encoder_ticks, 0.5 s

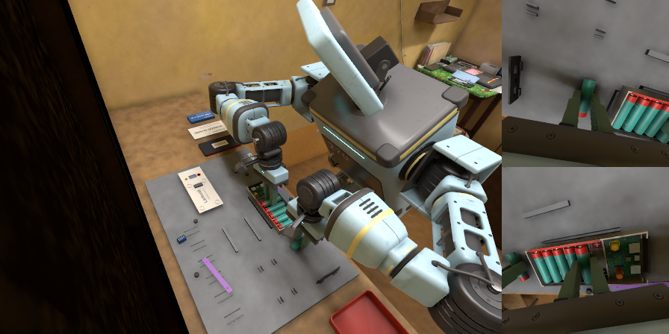R joints 122 25 -81 118 91 -85 92, 410 -11 858, 1 23 -97, 2 -97 -23, 17. L joints 131 41 -91 125 -84 90 -90, 410 143 848, -1 0 -100, 9 -100 0, 17. Torso joints 291. Base. Camera 754 408 1483, -39 -62 -68, -87 49 5
3435,2328,1125,3392,3080,1082,3097,17,3534,2511,1011,3475,1092,3067,1020,17,291,0,0,2048

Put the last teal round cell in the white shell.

3435,2329,1125,3393,3079,1082,3096,32,3533,2511,1010,3475,1091,3066,1020,0,291,0,0,2048
